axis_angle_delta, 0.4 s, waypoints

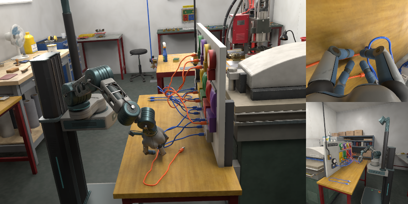R 428 -302 834, 10 52 -85, 81 46 37, 28, tips 0 -24 158, 23 0 157, 0 24 157, -23 0 158. Base. Camera 522 -1462 1522, -8 93 -36, 100 6 -7

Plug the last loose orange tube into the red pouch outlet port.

position: 0.2 1.5 -1.1; rotation: 0.93 0.05 0.36 0.3; gripper: 2.8; thumb: 0.0 0.0 0.0; index: 0.0 0.0 0.0; middle: 0.0 0.0 0.0; ring: 0.0 0.0 0.0
base: 0.0 0.0 0.0
